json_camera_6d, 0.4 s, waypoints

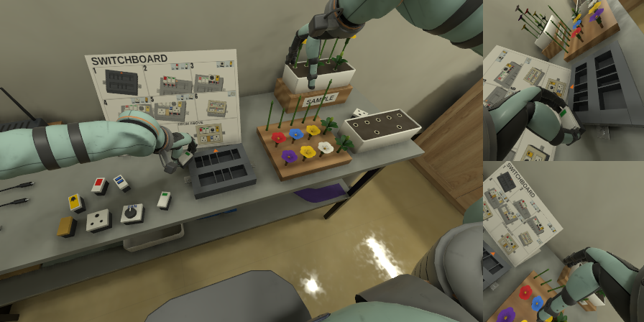R 126 -192 428, -4 59 80, -30 -77 56, 81, tips 13 -10 103, 18 89 104, 3 90 105. L -164 -11 581, -12 56 82, -52 67 -53, 40, tips 13 -13 105, 18 -65 105, 3 -66 105. Base. Camera 552, 4 -59 -80
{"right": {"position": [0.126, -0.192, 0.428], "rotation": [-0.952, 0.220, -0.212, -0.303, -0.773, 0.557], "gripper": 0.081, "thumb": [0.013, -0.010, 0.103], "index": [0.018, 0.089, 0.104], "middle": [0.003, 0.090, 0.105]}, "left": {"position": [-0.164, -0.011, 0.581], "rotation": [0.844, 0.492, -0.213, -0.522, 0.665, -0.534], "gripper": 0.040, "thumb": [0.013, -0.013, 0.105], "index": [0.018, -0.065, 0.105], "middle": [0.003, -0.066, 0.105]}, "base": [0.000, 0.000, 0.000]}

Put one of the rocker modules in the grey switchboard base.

{"right": {"position": [0.125, -0.192, 0.428], "rotation": [-0.952, 0.221, -0.212, -0.303, -0.774, 0.556], "gripper": 0.081, "thumb": [0.013, -0.010, 0.103], "index": [0.018, 0.089, 0.104], "middle": [0.003, 0.090, 0.105]}, "left": {"position": [-0.129, -0.024, 0.590], "rotation": [0.983, 0.161, 0.086, -0.079, 0.799, -0.597], "gripper": 0.025, "thumb": [0.014, -0.033, 0.100], "index": [0.018, -0.051, 0.102], "middle": [0.003, -0.059, 0.103]}, "base": [0.000, 0.000, 0.000]}
